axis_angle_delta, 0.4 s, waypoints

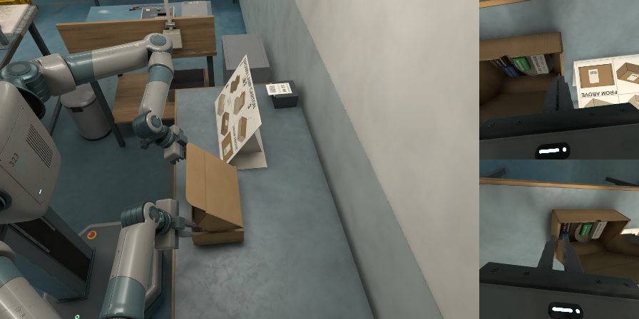R 520 -150 159, 36 26 -90, 5 95 29, 18. L 561 116 143, 56 -2 -83, -1 100 -3, 2. Base. Camera 614 -568 1050, 8 60 -80, 99 -12 1

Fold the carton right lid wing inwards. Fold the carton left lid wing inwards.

right position: 0.2 -1.8 2.1; rotation: 0.82 0.57 -0.02 33.1; gripper: 2.1
left position: 0.0 0.0 0.0; rotation: 0.35 0.87 0.34 0.3; gripper: 0.4
base: 0.0 0.0 0.0
